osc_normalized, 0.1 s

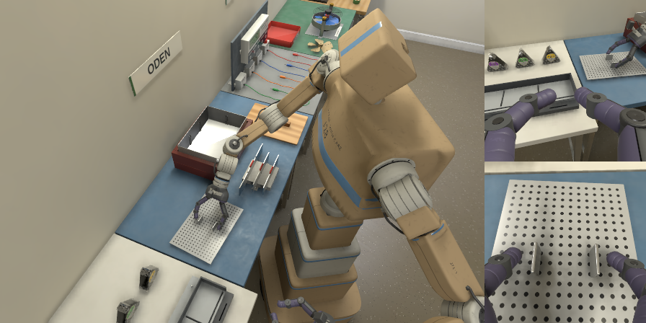R 515 13 41, 40 57 -72, 82 -58 0, 88, tips 0 -53 146, 0 51 147. L 340 430 259, 72 -60 -34, -64 -77 0, 18, tips 0 18 146, 0 -17 146. Base. Camera 473 670 1150, -9 -64 -76, -99 13 1

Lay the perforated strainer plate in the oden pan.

[0.000, 0.004, -0.021, 0.000, 0.000, 0.000, -0.09, 0.000, 0.021, 0.000, 0.000, -0.022, 0.000, 0.000, 0.000, 0.000, 0.000, 0.000, 0.000, 0.72, 0.000, 0.000, 0.000, 0.000, 0.000, 0.000, 0.000, 0.000, 0.000]
